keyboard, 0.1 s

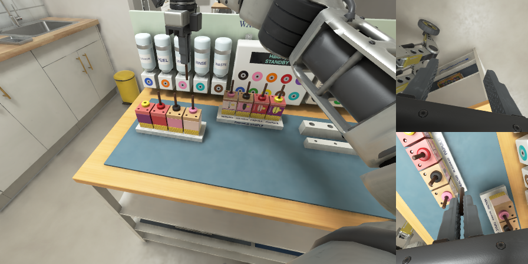R -37 190 499, 0 100 0, 38 1 93, 7. L -448 190 -74, 0 100 0, -63 0 78, 64. Base. Head -20 45. Camera 445, 0 71 71, 100 0 0

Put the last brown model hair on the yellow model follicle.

R> x7 B 0 0 2.9
